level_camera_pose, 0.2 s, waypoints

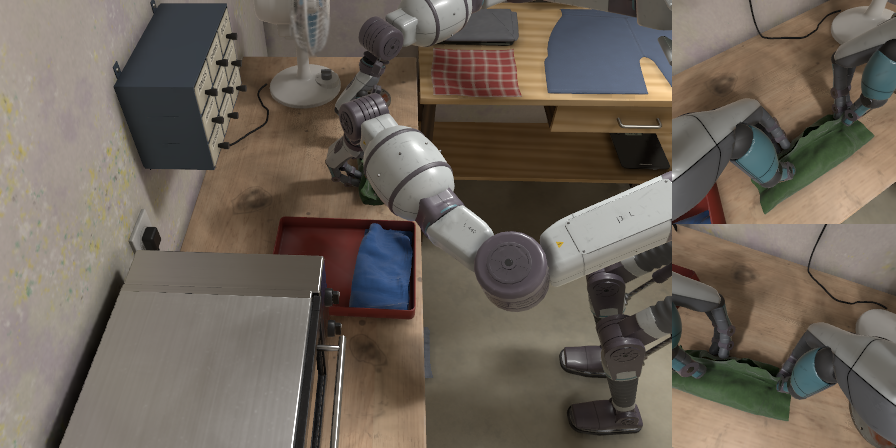R 35 994 1213, 32 90 -31, -91 38 15, 0, tips 20 50 154, 27 65 155, 6 60 154. L 27 996 1072, 45 88 16, 88 -41 -23, 27, tips 22 -35 153, 30 -81 155, 6 -82 155. Base. Camera 1855, -3 74 67, 100 4 0
R509749553532590469409538515000t500500500i500500500m500500500 L507749518545588516588459477027t500500500i500500500m500500500 B500500500

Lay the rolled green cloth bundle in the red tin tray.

Rt504525491i502481493m501494497 L507749518545588516588459477018t500495500i500506500m500505500
